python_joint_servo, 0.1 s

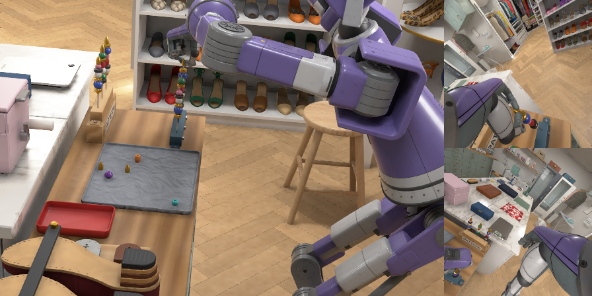R joints 149 58 -68 88 -96 103 -152, 517 -324 420, 0 0 -100, 100 0 0, 96, tips 15 -12 123, 21 106 124, 4 106 125, -13 107 122. L joints 131 2 -92 87 71 -61 50, 510 -198 167, 2 -2 -100, -72 69 -3, 1, tips 18 -35 106, 18 -57 108, 7 -45 63, -10 -43 56. Torso joints 349. Base. Camera 343 1640 879, 2 -89 -46, -99 -7 9
right.servo_j([2.606, 1.019, -1.191, 1.533, -1.671, 1.801, -2.656])
right.gripper.move(0.096)
right.move_thumb(0.015, -0.012, 0.123)
right.move_index(0.021, 0.106, 0.124)
right.move_middle(0.004, 0.106, 0.125)
right.move_ring(-0.013, 0.107, 0.122)
left.servo_j([2.293, 0.028, -1.611, 1.524, 1.239, -1.066, 0.867])
left.gripper.move(0.001)
left.move_thumb(0.018, -0.035, 0.106)
left.move_index(0.018, -0.057, 0.108)
left.move_middle(0.007, -0.045, 0.063)
left.move_ring(-0.010, -0.043, 0.056)
torso.move(0.349)
base.move(0.000, 0.000, 0.000)

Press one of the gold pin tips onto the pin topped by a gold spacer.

left.servo_j([2.288, 0.029, -1.614, 1.526, 1.233, -1.062, 0.869])
left.gripper.move(0.000)
left.move_thumb(0.018, -0.041, 0.103)
left.move_index(0.020, -0.050, 0.104)
